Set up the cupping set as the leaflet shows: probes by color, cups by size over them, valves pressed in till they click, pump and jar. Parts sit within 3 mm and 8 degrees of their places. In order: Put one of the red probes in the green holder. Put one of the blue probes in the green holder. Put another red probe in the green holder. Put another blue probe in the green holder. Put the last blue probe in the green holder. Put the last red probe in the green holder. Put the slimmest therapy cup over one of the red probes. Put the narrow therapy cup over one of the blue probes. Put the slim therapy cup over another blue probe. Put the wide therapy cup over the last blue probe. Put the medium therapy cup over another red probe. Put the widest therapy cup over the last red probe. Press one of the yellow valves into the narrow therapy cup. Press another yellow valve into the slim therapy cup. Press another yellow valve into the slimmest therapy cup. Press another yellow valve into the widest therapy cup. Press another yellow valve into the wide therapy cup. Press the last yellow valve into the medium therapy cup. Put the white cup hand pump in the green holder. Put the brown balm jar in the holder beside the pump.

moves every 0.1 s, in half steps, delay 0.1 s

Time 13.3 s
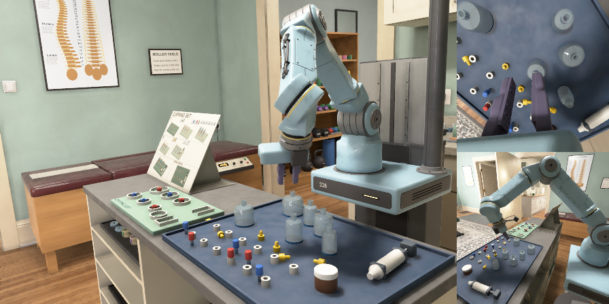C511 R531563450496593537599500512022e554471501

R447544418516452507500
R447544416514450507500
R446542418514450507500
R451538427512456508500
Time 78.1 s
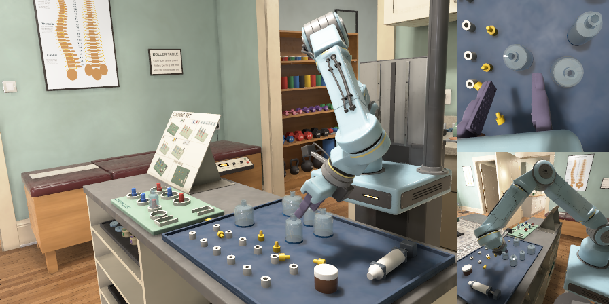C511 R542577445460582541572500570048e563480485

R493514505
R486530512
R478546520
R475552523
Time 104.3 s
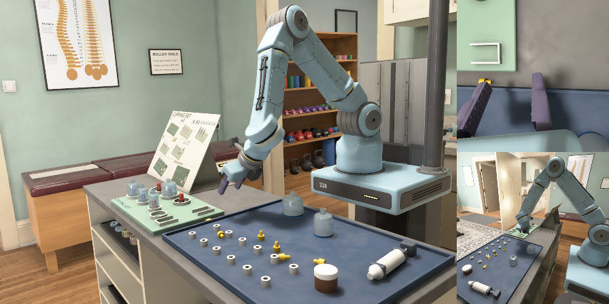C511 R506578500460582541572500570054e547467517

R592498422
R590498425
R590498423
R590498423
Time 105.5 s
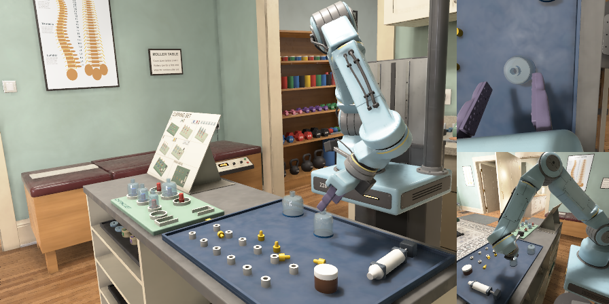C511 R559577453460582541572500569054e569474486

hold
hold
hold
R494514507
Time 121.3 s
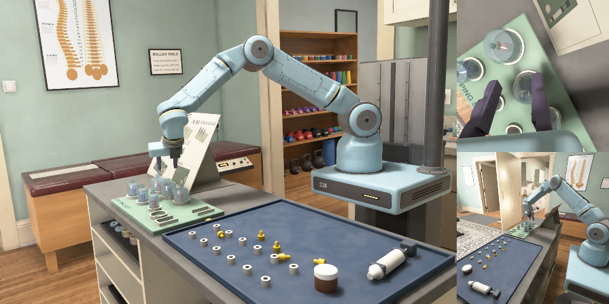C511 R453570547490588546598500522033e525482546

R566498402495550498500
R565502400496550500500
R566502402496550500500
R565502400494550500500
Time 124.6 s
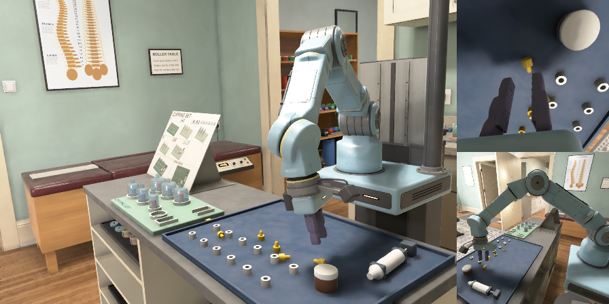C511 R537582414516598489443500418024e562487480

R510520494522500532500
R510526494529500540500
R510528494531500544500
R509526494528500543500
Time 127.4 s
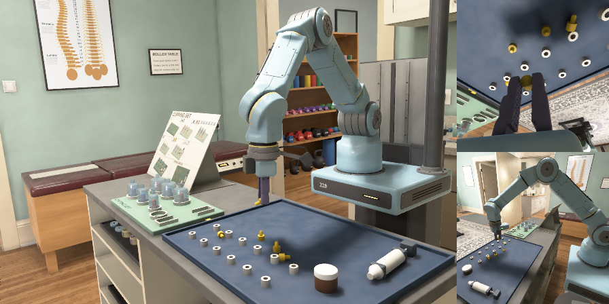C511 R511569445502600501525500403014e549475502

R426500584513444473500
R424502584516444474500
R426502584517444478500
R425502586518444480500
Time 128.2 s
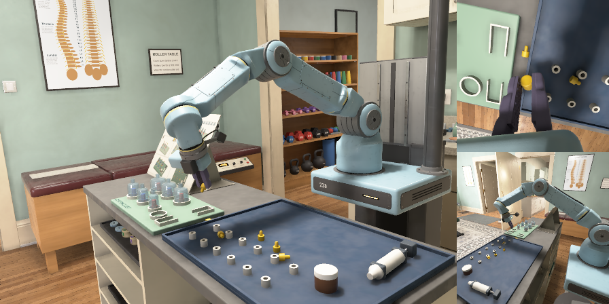C511 R478569483521590538588500453014e529495509

R421500588527444493500
R419498589528444495500
R419500587530444499500
R419498587529444501500
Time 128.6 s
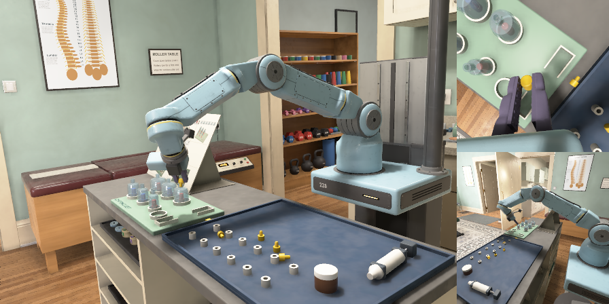C511 R461569502505579561600500492014e526501509

R417500587529442503500e491494525
R417500587529442508500e492484533
R418500585526442511500e493478537
R417498583525444514500e494480539
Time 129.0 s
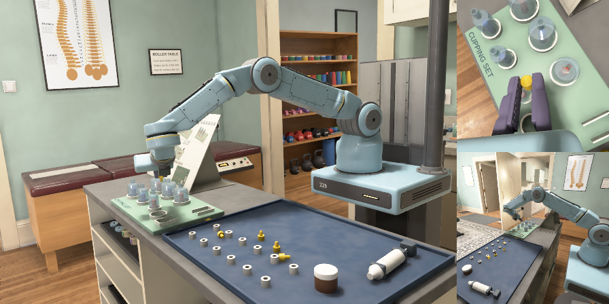C511 R444569522474564573594499534014e523499516

R415498584524444516500
R418500580522444517500
R428500572517448517500
R439504561512456514500
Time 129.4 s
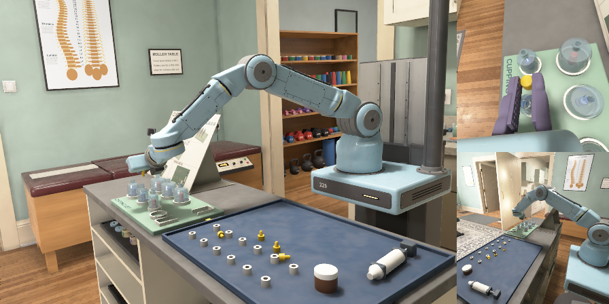C511 R428568538444548568577499564014e521497522

R458512541506470510500
R475518523503482507500
R489512509501490504500
hold
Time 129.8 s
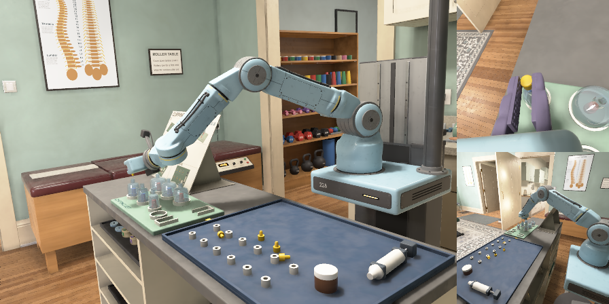C511 R418571548425538555559500581014e519499527

R502500499
hold
hold
hold
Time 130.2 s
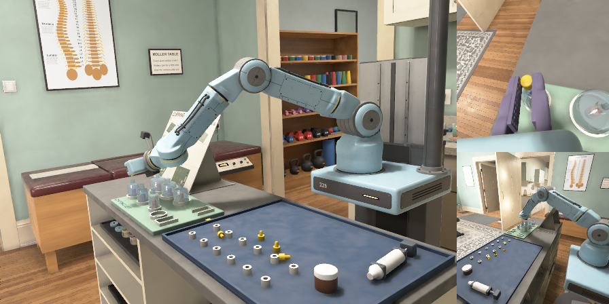C511 R418571548425538554559500581014e519499527

R499502498
R500506496
R500510496
R501512497e495508504
R500512500
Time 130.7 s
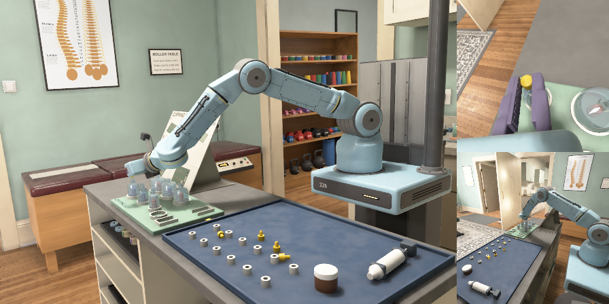C511 R418572548425538554559500581014e519500527

R500512500
hold
R500508500
hold
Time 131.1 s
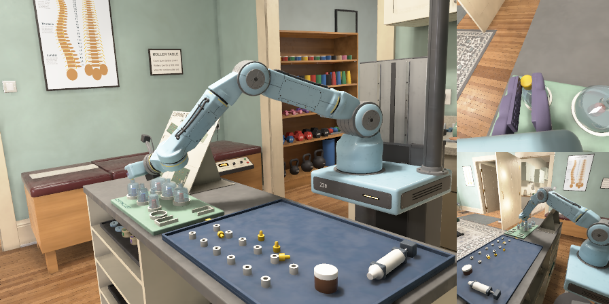C511 R418573548425537554559500581014e518501527

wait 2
R500508500
R500514500
R498516501
R498518501
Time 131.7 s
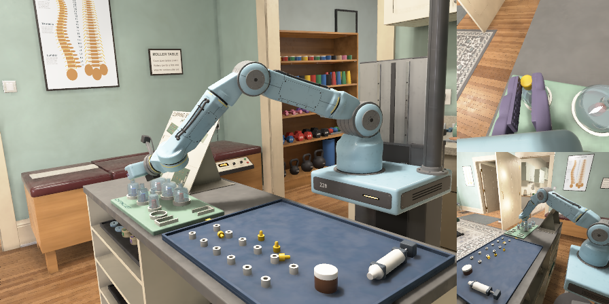C511 R418574548425537554559500581014e518502527

R498518501
hold
hold
hold
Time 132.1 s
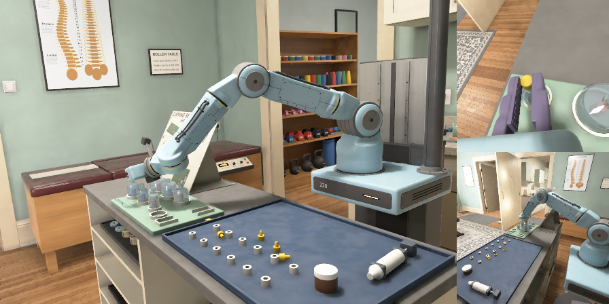C511 R418575548425537554559500581014e518503527

R501504502
R501502502499500498510
R501500502
hold
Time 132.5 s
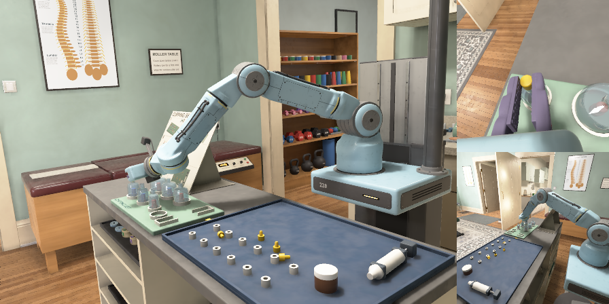C511 R418576548425538554559500581023e518502527

hold
hold
R501496502
R503494503
R509486496499506498500
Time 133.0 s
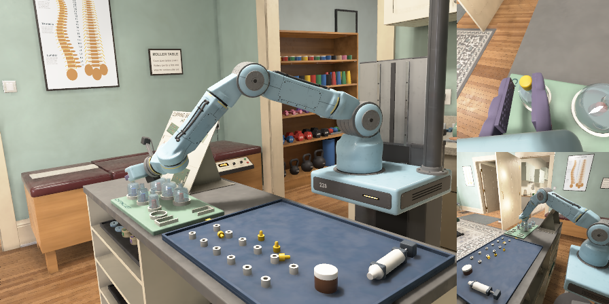C511 R418575548425538554559500581024e518501527

R517482483496514495500
R533484459492528490500
R548492437488544487507
R562498419483554485500
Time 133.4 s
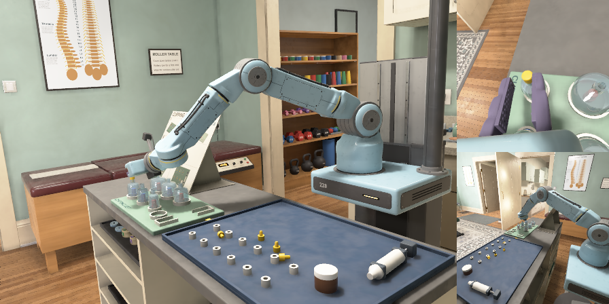C511 R423572542436544563571501571024e520500522

R570504411479558485500e504530455
R572504411477560486500e501540459
R571504409476560488500
R572504406475560491500
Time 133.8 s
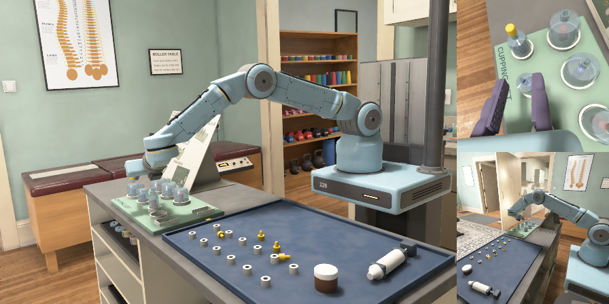C511 R438572524471560575594501535031e521507513

R573502408475560493500
R579502417475558497500
R584502421477558501500
R582498420475560503500
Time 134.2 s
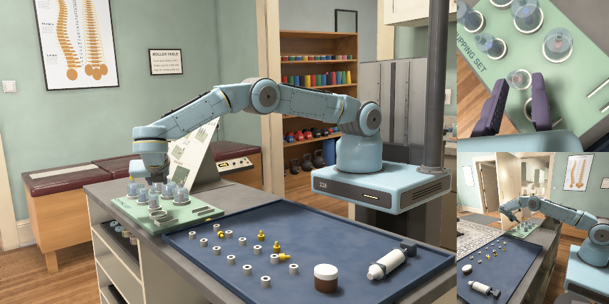C511 R452572507501572569600501498031e522514507

R575502414476560505500
R567502408477560507500
R560500403477562512500
R552500399477562513500e507484497
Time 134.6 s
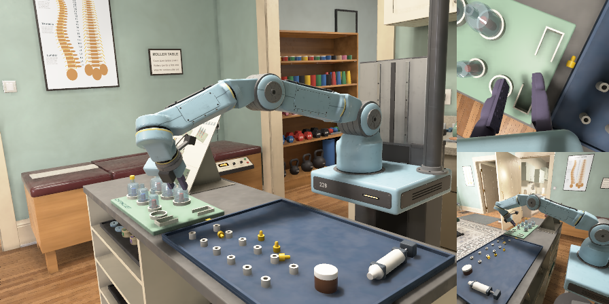C511 R469572485526585546587500450031e525510503

R548502401480560515500
R551510406483558517500e525460488
R556518415484558519500e540442475
R549530429487554520500
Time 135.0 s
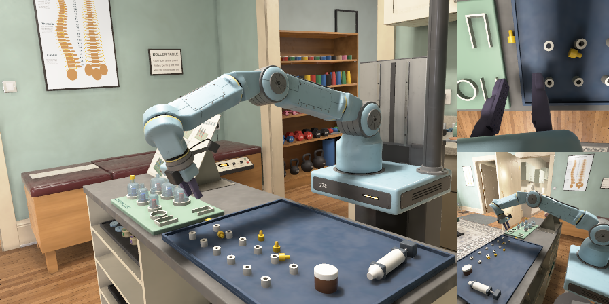C511 R478573467529593524562500422031e528506501

R539540441490548519500
R527538459494536513500
R519526473496526510500
R509514485
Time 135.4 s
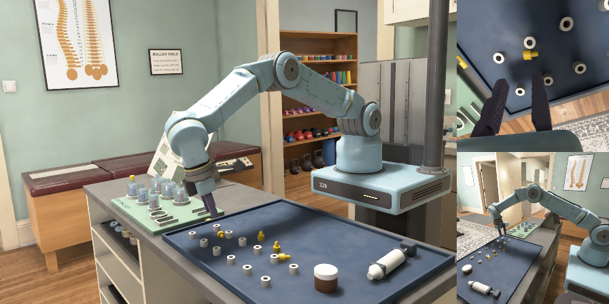C511 R487581454522597508532500405031e535498497

R504506494499504503500
hold
hold
hold
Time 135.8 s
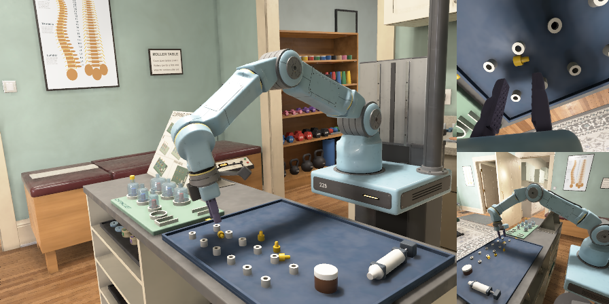C511 R489583452520598505526500403031e536497496

R503512503501500497500
R507526506502500495500
R509538507501500493500
R509542507501500493500
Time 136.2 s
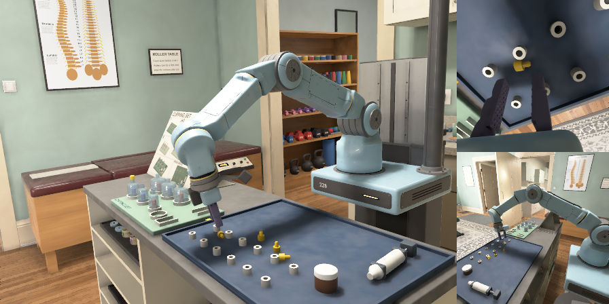C511 R490588453523597506526500403031e534500496

R509538505
R508530503
R505516502
R503508503
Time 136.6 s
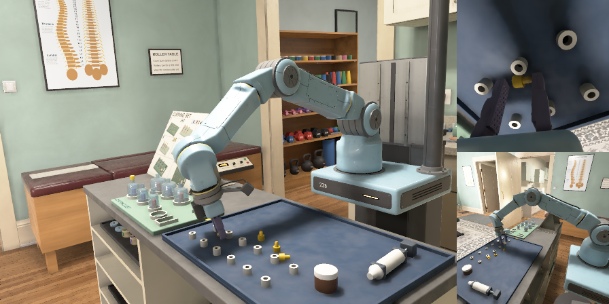C511 R491594454525597507526500403031e533503495

R501504502
hold
R498500501500500500478
hold
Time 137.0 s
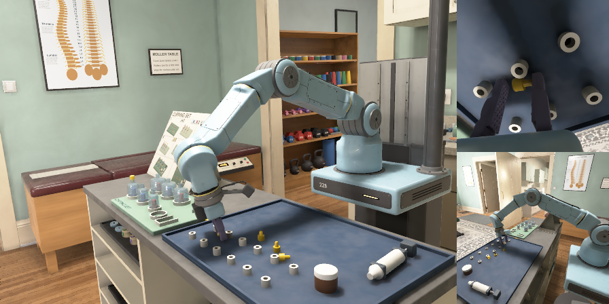C511 R491595454525597507526500403029e533503495

R500500500
hold
hold
hold
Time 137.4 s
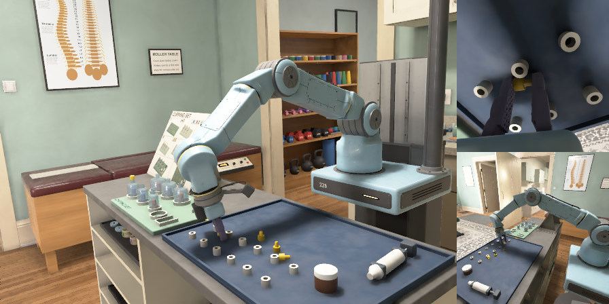C511 R491594454525597507526500403022e533503495

R500498500
R503486503
R510474509500498500500
R527468524500492500500
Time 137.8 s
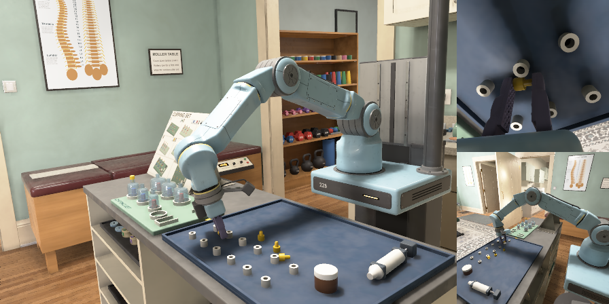C511 R492593454525597507526500403022e533502496

R544474539500488500500
R558486552500486500500
R564498558502486499500
R558510552502488499500
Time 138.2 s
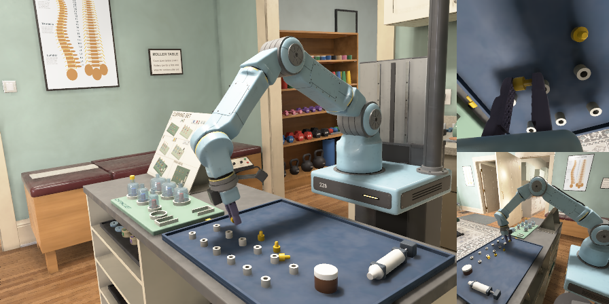C511 R504589465524597509536500407022e539486502

R544520539500490500500
R527526524500492500500
R513526512
R506518504
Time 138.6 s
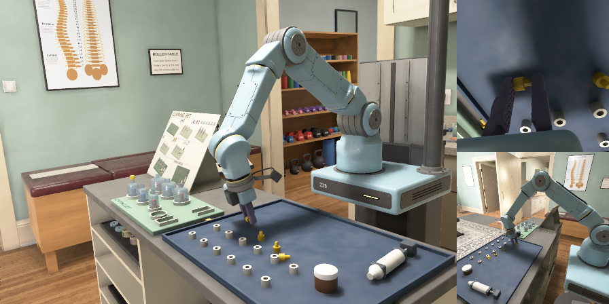C511 R510593471523597510541500409022e540483503

hold
hold
hold
R497500499500500500510
R499500498500500500509
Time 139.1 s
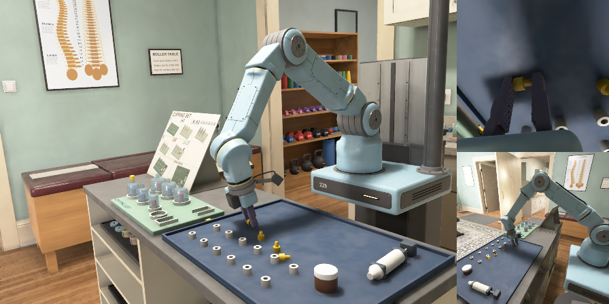C511 R511594471523597511541500409022e540484503

R500500500
hold
hold
R501498497
R502494495
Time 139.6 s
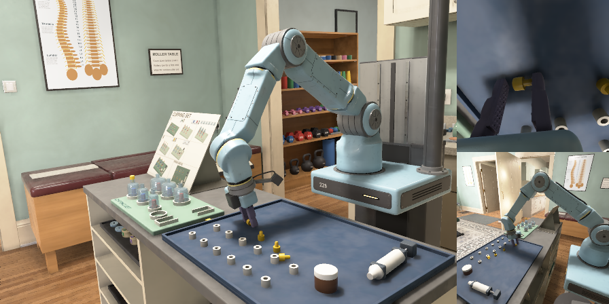C511 R511594471523597511541500409031e540484503

R501490497500492500500
R501486502500482500500
R501484504500466500500
R504484505498450501500
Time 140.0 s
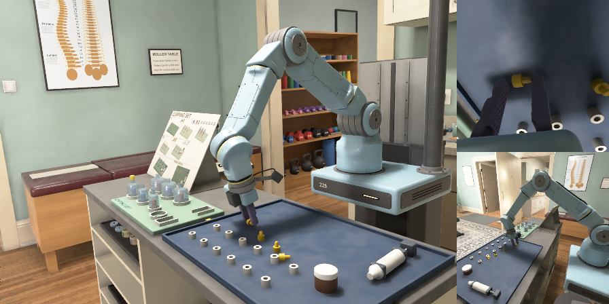C511 R511592471523597512547500411031e541483503

R502480506498434501500
R501476508499422503493
R502480510497416503500
R502484510496416501500
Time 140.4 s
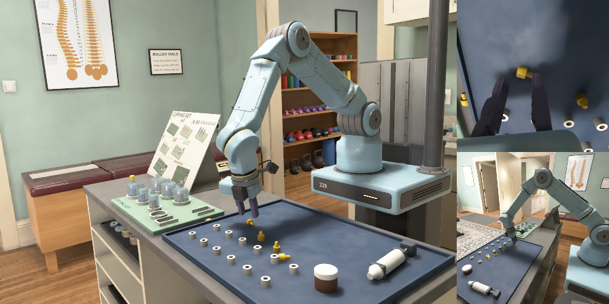C511 R511588472514597520582500443030e543479504

R500490511498418501500
R499496509498420501500
R499500509497428499500
R497500510497438499500
